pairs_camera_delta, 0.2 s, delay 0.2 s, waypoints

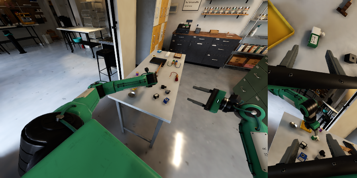R 329 26 500, -72 -34 60, 44 -90 1, 64. L 129 -51 807, 5 8 100, 99 -12 -4, 64. Camera 1430, 0 -75 -66

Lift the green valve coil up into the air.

R: position x=+0 y=-1 z=+2 rotation rx=-0.1 ry=+0.2 rz=+0.5 | L: position x=+5 y=+1 z=+12 rotation rx=-0.6 ry=+0.1 rz=+8.2
